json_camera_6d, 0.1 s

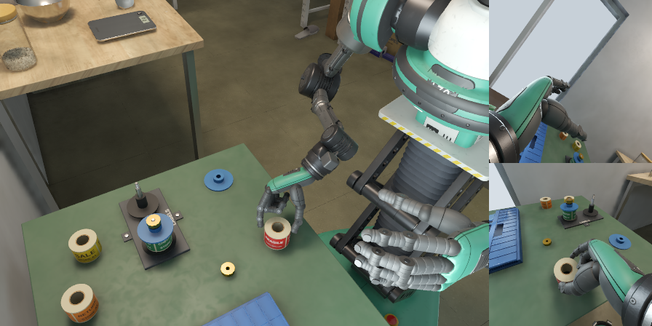R 75 136 854, -11 98 18, -98 -14 17, 39, tips 15 11 125, 15 86 126, 6 44 73, -10 40 65, -21 39 58. L 162 64 461, -88 -32 35, 45 -35 82, 96, tips 15 12 123, 21 -106 124, 4 -106 125, -13 -107 122, -28 -104 102. Camera 749, 0 -70 -71
{"right": {"position": [0.075, 0.136, 0.854], "rotation": [-0.189, 0.157, -0.969, -0.976, -0.139, 0.168], "gripper": 0.039, "thumb": [0.015, 0.011, 0.125], "index": [0.015, 0.086, 0.126], "middle": [0.006, 0.044, 0.073], "ring": [-0.010, 0.040, 0.065], "little": [-0.021, 0.039, 0.058]}, "left": {"position": [0.162, 0.064, 0.461], "rotation": [0.143, -0.881, -0.451, 0.453, -0.347, 0.821], "gripper": 0.096, "thumb": [0.015, 0.012, 0.123], "index": [0.021, -0.106, 0.124], "middle": [0.004, -0.106, 0.125], "ring": [-0.013, -0.107, 0.122], "little": [-0.028, -0.104, 0.102]}}

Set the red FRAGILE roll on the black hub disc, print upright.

{"right": {"position": [0.074, 0.140, 0.855], "rotation": [-0.189, 0.156, -0.970, -0.976, -0.138, 0.168], "gripper": 0.048, "thumb": [0.015, 0.004, 0.124], "index": [0.015, 0.090, 0.125], "middle": [0.006, 0.044, 0.075], "ring": [-0.010, 0.040, 0.066], "little": [-0.022, 0.039, 0.060]}, "left": {"position": [0.162, 0.063, 0.461], "rotation": [0.143, -0.881, -0.451, 0.453, -0.347, 0.821], "gripper": 0.096, "thumb": [0.015, 0.012, 0.123], "index": [0.021, -0.106, 0.124], "middle": [0.004, -0.106, 0.125], "ring": [-0.013, -0.107, 0.122], "little": [-0.028, -0.104, 0.102]}}
